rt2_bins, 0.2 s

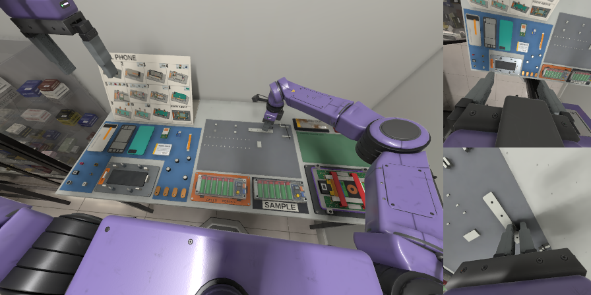R 614 -150 822, 0 0 -100, 95 -31 0, 15. L 406 346 1198, 0 0 -100, 0 -100 0, 94. Base. Head 7 58. Camera 119 9 1385, 53 7 -85, 12 -99 0

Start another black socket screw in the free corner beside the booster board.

0 128 128 128 128 128 128 255 128 128 128 128 128 128 0 128 128 128 128 128
